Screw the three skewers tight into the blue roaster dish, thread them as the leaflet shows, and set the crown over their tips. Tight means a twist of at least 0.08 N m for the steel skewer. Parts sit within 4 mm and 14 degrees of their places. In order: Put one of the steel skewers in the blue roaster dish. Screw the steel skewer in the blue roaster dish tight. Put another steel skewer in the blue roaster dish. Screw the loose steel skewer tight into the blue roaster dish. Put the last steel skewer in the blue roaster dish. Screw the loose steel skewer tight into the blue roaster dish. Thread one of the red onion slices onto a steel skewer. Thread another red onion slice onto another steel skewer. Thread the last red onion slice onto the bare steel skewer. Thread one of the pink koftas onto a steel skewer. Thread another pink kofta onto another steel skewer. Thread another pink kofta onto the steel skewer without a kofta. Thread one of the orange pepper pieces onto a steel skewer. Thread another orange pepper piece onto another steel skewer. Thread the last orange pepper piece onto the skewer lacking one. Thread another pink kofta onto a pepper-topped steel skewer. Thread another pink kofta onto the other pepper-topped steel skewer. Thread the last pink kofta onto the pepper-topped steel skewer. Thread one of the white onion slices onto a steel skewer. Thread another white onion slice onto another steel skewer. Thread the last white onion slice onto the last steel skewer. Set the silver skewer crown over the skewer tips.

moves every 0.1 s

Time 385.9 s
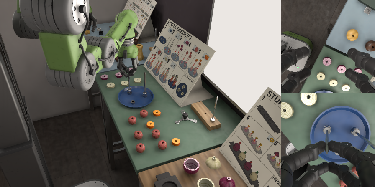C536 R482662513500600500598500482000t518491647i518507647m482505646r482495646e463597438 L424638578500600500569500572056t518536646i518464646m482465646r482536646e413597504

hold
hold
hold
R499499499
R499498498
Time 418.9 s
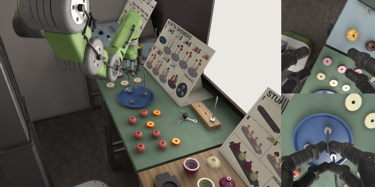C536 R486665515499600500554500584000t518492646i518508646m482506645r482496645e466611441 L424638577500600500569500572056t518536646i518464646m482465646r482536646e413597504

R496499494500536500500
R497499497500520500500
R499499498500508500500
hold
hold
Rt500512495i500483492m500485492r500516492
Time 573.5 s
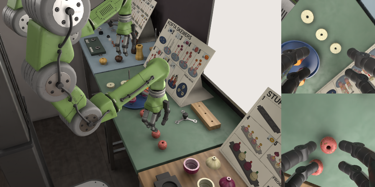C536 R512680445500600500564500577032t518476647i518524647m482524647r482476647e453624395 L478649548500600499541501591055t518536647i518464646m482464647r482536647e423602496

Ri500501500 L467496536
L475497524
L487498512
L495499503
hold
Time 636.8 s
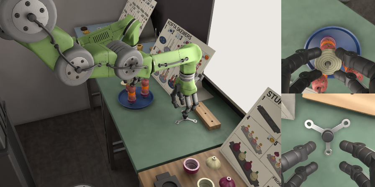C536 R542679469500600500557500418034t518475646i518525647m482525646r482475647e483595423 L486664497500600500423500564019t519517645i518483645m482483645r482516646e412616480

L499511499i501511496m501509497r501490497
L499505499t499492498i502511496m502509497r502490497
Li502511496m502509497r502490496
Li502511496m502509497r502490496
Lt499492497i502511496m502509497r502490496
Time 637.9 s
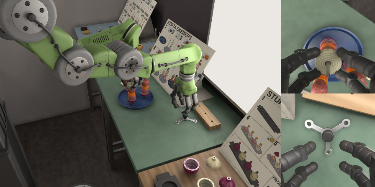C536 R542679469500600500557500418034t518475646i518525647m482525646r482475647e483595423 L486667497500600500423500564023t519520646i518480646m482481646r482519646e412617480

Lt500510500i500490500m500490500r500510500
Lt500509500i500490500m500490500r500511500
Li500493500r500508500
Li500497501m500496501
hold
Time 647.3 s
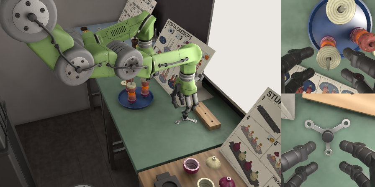C536 R542679469500600500557500418034t518475646i518525647m482525646r482475647e483595423 L502663509500600500423500564042t519529647i518471647m482471647r482529647e428612486

L484464517500494500500
L473477529500490500500
L465497539500486501500
L463520542500483501500
L467535539500481501500
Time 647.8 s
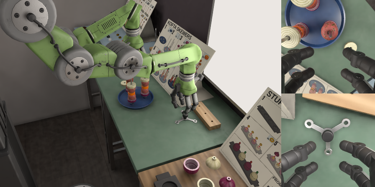C536 R542679469500600500557500418034t518475646i518525647m482525646r482475647e483595423 L487659527500600500411500545042t519529647i518471647m482471647r482529647e421612490

L471544533500481501500
L474548529501482500500
L478544523501484500500
L483533517501488500500
L489520510501493499500
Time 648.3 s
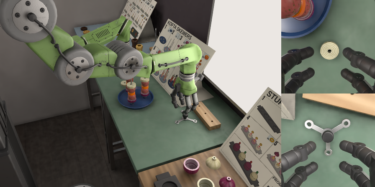C536 R542679470500600500557500417034t518475646i518525647m482525646r482475647e483595423 L476680540499600499402500519042t519529647i518471647m482471647r482529647e415619492

L495508504501497499500
hold
hold
hold
L501510498m500501500
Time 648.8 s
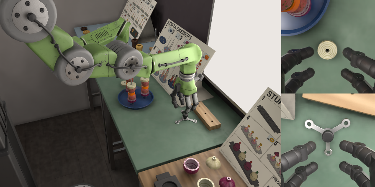C536 R542679469500600500557500418034t518475646i518525647m482525646r482475647e483595423 L475682541500600500401500517042t519529647i518471647m482471647r482529647e415620492

L501520498
L500524499
L500520499
L499517499
L500513499
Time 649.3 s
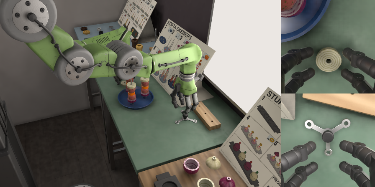C536 R542679470500600500557500418034t518475646i518525647m482525646r482475647e483595423 L476693541500600500402500517042t519529647i518471647m482471647r482529647e415621493

L499507499
hold
hold
Li500501500
Lt500497500i500503500m500503500r500497500
Lt500491500i500508500m500508500r500492500
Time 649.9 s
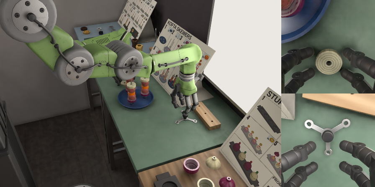C536 R542679469500600500557500418034t518475646i518525647m482525646r482475647e483595423 L476694541500600500402500517040t519528647i518472647m482473647r482528647e415621493

Lt500488500i500512500m500511500r500488500
L498501499t500497499i500503499m500503499r500497499
Lt500494498i500509498m500509498r500491498
Lt500491497i500512496m500513496r500488496
L499500499t500490497m500514496r500487496
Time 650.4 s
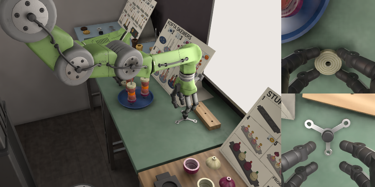C536 R542679469500600500557500418034t518475646i518525647m482525646r482475647e483595423 L475694541500600500402500517021t519518646i518481646m482481646r482519646e415621492

hold
Li500510497
Lt499494498
hold
L500497499
L500486499
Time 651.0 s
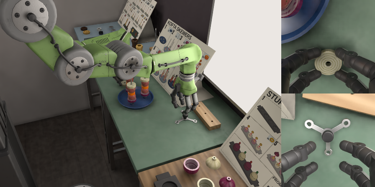C536 R542679469500600500557500418034t518475646i518525647m482525646r482475647e483595423 L475694540500600500402500517019t519517645i518482645m482483645r482518645e415621492

L500473498
L501460494
L503453489
L505446484
L506444480e505484497
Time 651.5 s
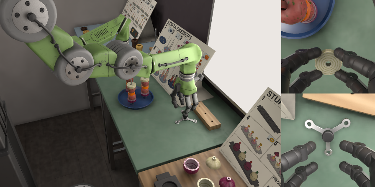C536 R542679469500600500557500418034t518475646i518525647m482525646r482475647e483595423 L476674537501600501402500517017t519515645i518482645m482484645r482518646e414619490

L508444476
L510448471499499501500
L512463465
L512480463
L509497470
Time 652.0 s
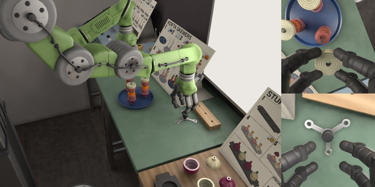C536 R542679469500600500557500418034t518475646i518525647m482525646r482475647e483595423 L481653523500600501401500516016t519515645i518482645m482485645r482518646e416612487

L506506482
L502507492t500498499i500510496m500507497
L500503497
hold
hold
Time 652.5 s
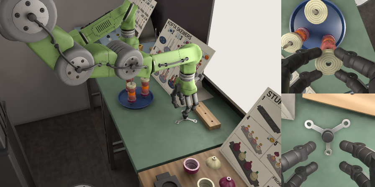C536 R542679470500600500557500418034t518475646i518525647m482525646r482475647e483595423 L483655517500600500401500516017t519516645i518483645m482484645r482518646e416613486

R499509499r500501500 L499504500
R499519499t500503500i500494499m500494499r500506499 L499508500500501499500
R499523499500500501500t500501500i500499500m500499500r500501500 L499511500
R499521499r500499500 L499512499
R499517500 L499515499
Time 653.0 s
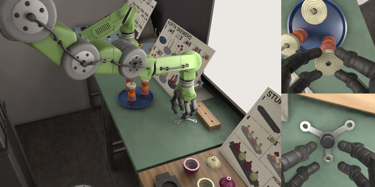C536 R542688469499600500556500417030t518476646i518523646m482523646r482477647e486595425 L483659517500600500401500517017t520516645i518483645m482484645r482518646e415615485

R499513499 L499518499
Ri500501500 L499517499
R499501498500500499500 L499514499
L499507499
hold
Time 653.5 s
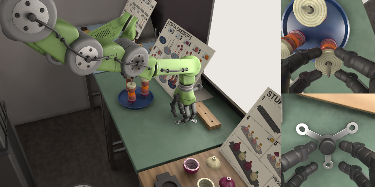C536 R542691469500600500556500417032t518476646i518524646m482524646r482476647e487595426 L483667517500600500401500517017t520516645i518483645m482484645r482518646e414618485

hold
hold
hold
R498499499
R498498499
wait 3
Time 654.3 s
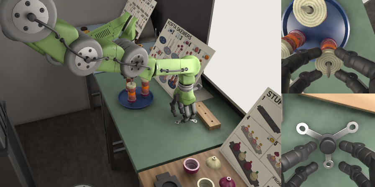C536 R542691469500600500556500417032t518476646i518524646m482524646r482476647e487595426 L483667517501600500401501517017t520516645i518483645m482484645r482518646e414618485

Rt500505500i500495500m500495500r500506500
Rt500511500i500489500m500489500r500511500 Lm501507498
Rt500511500i500488500m500488500r500512500
Rt500501500i500497499m500497499r500503499
Rt500502498i500494497m500497498r500504498
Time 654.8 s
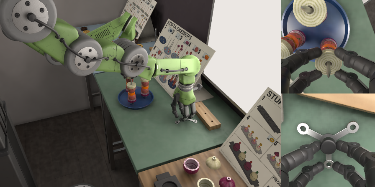C536 R542691470500600500556500417019t518483647i518519648m482514646r482486647e487595426 L483667517501600500401501517017t520516645i518483645m482484645r482518646e414618485

Rt500506496i500489494m500494496r500507495
Rt500508496i500488495m500492496r500509496
Rt500510497i500488496m500491497r500509497
Rm500495499r500505499
hold
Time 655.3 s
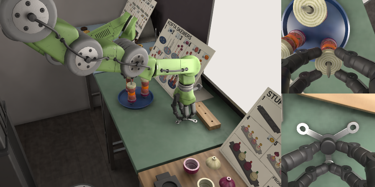C536 R542691470500600500556500417018t518483646i518518646m482507643r482494643e487595426 L483667517501600500401501517017t520516645i518483645m482484645r482518646e414618485

hold
R498485499 L499500500t499498499i500505498m500504499r500494498
R495471501500499500500 Lt500499500i500501500m500501500r500499500
R486461507500495500500 Lt500501500i500499500m500499500r500501500
R476457514500491500500 L499498499t500502500i500498500m500498500r500502500
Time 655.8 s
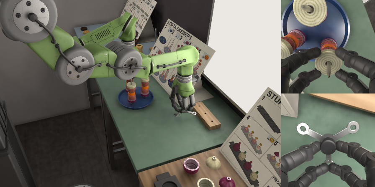C536 R540681471500600500559500419018t518483646i518518646m482507643r482493643e482596424 L483667517501600500401501517020t520517645i518482646m482482646r482519646e414618485

R468456521500487501500 L499487499t500502500i500498500m500498500r500502500
R462457526500484501500 L498474501t500503500i500497500m500498500r500503500
R460457528500483501500e481485508 L491465509t499510500i500491500m500490500r500509500
R459458528499483501500 L482466519500500501500t499516501i500485501m500485501r500514501
R458460528499482501500 L472482531m500486501r500513501
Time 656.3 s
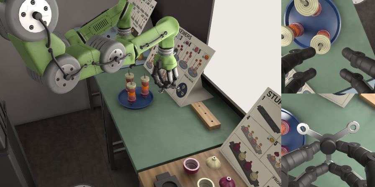C536 R519657485500600500580500440018t518483646i518518646m482507643r482493643e470591426 L479653522501600500402501517044t519531646i518471646m482471646r482530646e414614486

R455464529500482501500 L464501540i500491501
R454473531500483501500 L460514544m500496500r500504500
R455484531500486501500 L461518543i500498500m500498500
R464494525500489501500 L462519541
R475501516500493501500 L465519538t500501500
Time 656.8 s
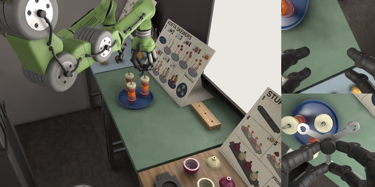C536 R500648499500600500592500461018t518483646i518518646m482507643r482493643e461587432 L461660543500600499402501517055t519535646i518465647m482465647r482536647e408615489

R487502507500496501500 L472516530
L480510521
L489505510
hold
hold
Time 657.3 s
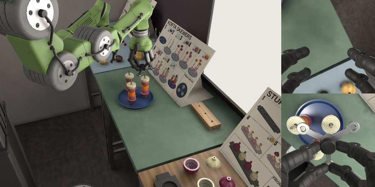C536 R497648502499600500593501464018t518483646i518518646m482507643r482493643e461587433 L452665553500600499402500517056t519536646i518464647m482465647r482536647e406617492

hold
R491500501
R484501503
R480502503
R482503503501500500500
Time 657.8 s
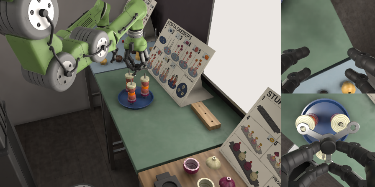C536 R490649503499600500593501464018t518483646i518518646m482507643r482493643e458587433 L452665553500600500401500517056t519536646i518464647m482465647r482536647e406617492

R488506501
R496509499
R499510499
R500509499
R500507499
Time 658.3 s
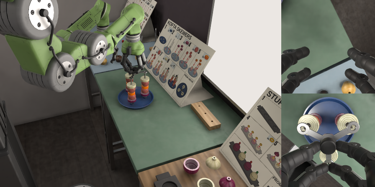C536 R488654504499600501594501465018t518483646i518518646m482507643r482493643e457590433 L452665553500600500401500517056t519536646i518464647m482465647r482536647e406617492

R499507498
R499508498
R499510498
R500511499
R500512499
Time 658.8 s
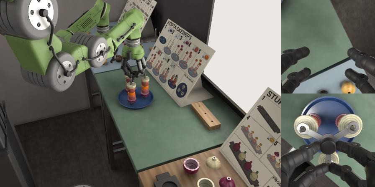C536 R488659504499600501594501465018t518483646i518518646m482507643r482493643e457592433 L452665553500600500401500517056t519536646i518464647m482465647r482536647e406617492

R499508498
hold
hold
R499500499t500506497i500490497r500502499
Rt500502499i500497499m500499500r500501500
Rt500499500i500501500m500501500r500499500
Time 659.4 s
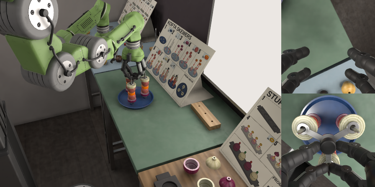C536 R488661504499600501593501465019t518483646i518518646m482507643r482493643e457593433 L452665553500600500401500517056t519536646i518464647m482465647r482536647e406617492

R500499498t500499500m500502500r500498500
Rt500498500i500502500m500502500r500498500
Rt500498500i500502500m500503500r500497500
Rt500495500i500506500m500508501r500491501
Rt500489500i500511500m500517502r500483502
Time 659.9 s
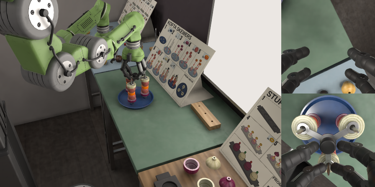C536 R488661504499600501593501465028t518478646i518522646m482513644r482487643e457593433 L452665553500600500401500517056t519536646i518464647m482465647r482536647e406617492

Rt500485500i500516500m500522503r500477503
Rt500486500i500515500m500522502r500478502
Ri500509500
Rr500492501
hold
hold
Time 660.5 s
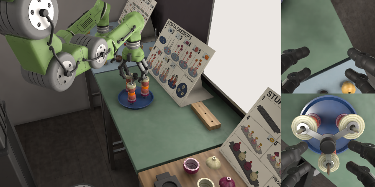C536 R488661504499600501593501465059t518462646i518538646m482538646r482462647e457593433 L452665553500600500401500517056t519536646i518464647m482465647r482536647e406617492

Rr500499500
Rm500501501
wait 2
R499497499
R498486497
R496472492
R488463480
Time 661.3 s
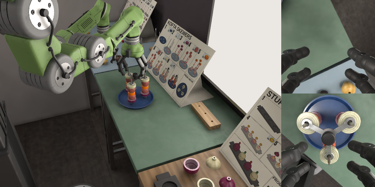C536 R488656503499600501593501465059t518462646i518538646m482538647r482462647e456592431 L452665553500600500401500517056t519536646i518464647m482465647r482536647e406617492

R479461466
R474463457
R473466456
R478473463e486497472
R485481474e491501482 Le500496500
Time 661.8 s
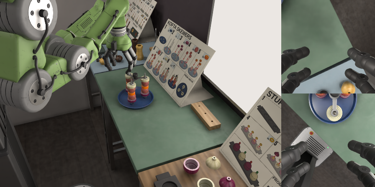C536 R476637484500600503594501465059t518462646i518538646m482538647r482462647e447590413 L452665552500600500401500517056t519536646i518464647m482465647r482536647e406617492

R492491487e497501493
hold
R499500499
hold
hold
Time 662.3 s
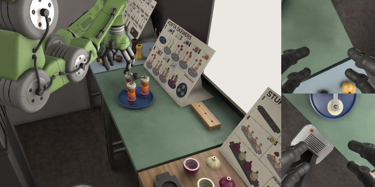C536 R475635481499600501594501465059t518462646i518538646m482538647r482462647e446590411 L452665553500600500401500517056t519536646i518464647m482465647r482536647e406616492

hold
R499500497
R499501497
hold
hold
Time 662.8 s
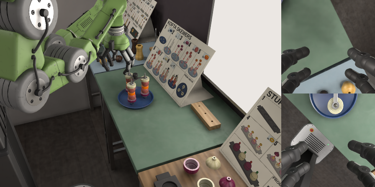C536 R474636480499600501594501465059t518462646i518538646m482538647r482462647e446590410 L452665553500600500401500517056t519536646i518464647m482465647r482536647e406616492

R500499499
hold
hold
hold
hold
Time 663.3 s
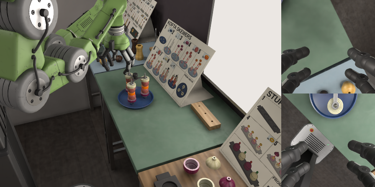C536 R474636480499600501594501465059t518462646i518538646m482538647r482462647e446590410 L452665553500600500401500517056t519536646i518464647m482465647r482536647e406616492

hold
hold
hold
hold
hold
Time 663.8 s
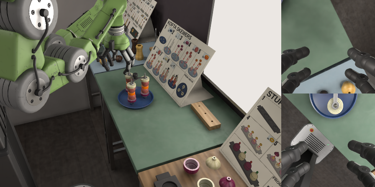C536 R474636480499600501594501465059t518462646i518538646m482538647r482462647e446590410 L452665553500600500401500517056t519536646i518464647m482465647r482536647e406616492

done
